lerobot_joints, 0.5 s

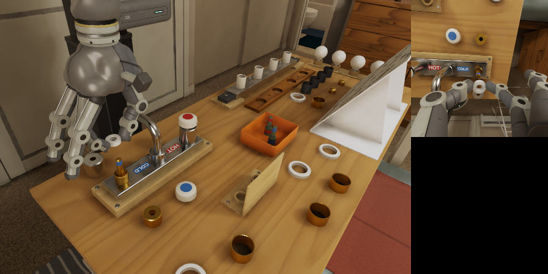R joints 76 64 69 91 -89 84 69, 562 -347 156, 0 -4 -100, 5 -100 4, 22, tips 0 -24 175, 30 98 174, 0 21 178, -30 98 175. Torso joints 801. Base. Camera 955 -540 468, -53 61 -60, 73 68 4
{"j1.pos": 75.8, "j2.pos": 63.9, "j3.pos": 68.6, "j4.pos": 90.7, "j5.pos": -89.2, "j6.pos": 83.7, "j7.pos": 69.2, "grip.pos": 15, "thumb_x.pos": 0.0, "thumb_y.pos": -24.2, "thumb_z.pos": 175.3, "index_x.pos": 30.3, "index_y.pos": 98.0, "index_z.pos": 174.4, "middle_x.pos": 0.0, "middle_y.pos": 21.4, "middle_z.pos": 177.6, "ring_x.pos": -30.3, "ring_y.pos": 98.0, "ring_z.pos": 174.8, "t1.pos": 800.7, "forward.pos": 0.0, "left.pos": 0.0, "turn_left.pos": 0.0}

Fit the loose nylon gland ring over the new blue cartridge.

{"j1.pos": 74.5, "j2.pos": 66.2, "j3.pos": 66.3, "j4.pos": 90.6, "j5.pos": -90.2, "j6.pos": 80.8, "j7.pos": 71.3, "grip.pos": 5, "thumb_x.pos": 0.0, "thumb_y.pos": -20.9, "thumb_z.pos": 174.2, "index_x.pos": 30.3, "index_y.pos": 101.4, "index_z.pos": 173.2, "middle_x.pos": 0.0, "middle_y.pos": 15.7, "middle_z.pos": 175.7, "ring_x.pos": -30.3, "ring_y.pos": 101.3, "ring_z.pos": 172.7, "t1.pos": 800.7, "forward.pos": 0.0, "left.pos": 0.0, "turn_left.pos": 0.0}
